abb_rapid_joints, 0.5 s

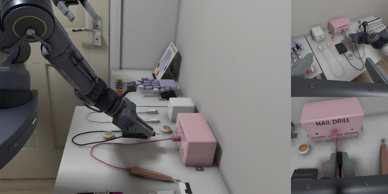R joints -15 53 12 108 50 -44 128, 577 -13 78, 78 6 -62, 8 -100 0, 11. L joints 1 -38 -9 123 14 54 132, 315 251 366, 68 -41 -61, -46 -88 7, 110. Torso joints 490. Camera 564 -756 572, -1 89 -45, 100 4 6
T_ROB_R: MoveAbsJ [-15.3,52.5,11.5,107.7,50.1,-43.8,127.6], vmax, fine, tool0;
T_ROB_R: g_MoveTo 11.3;
T_ROB_L: MoveAbsJ [0.7,-37.7,-8.8,122.6,14.0,53.8,132.4], vmax, fine, tool0;
T_ROB_L: g_MoveTo 110.0;
Set_torso [489.9];

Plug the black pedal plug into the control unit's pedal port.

T_ROB_R: MoveAbsJ [-7.1,55.0,9.6,98.8,41.6,-33.2,124.2], vmax, fine, tool0;
T_ROB_R: g_MoveTo 0.0;
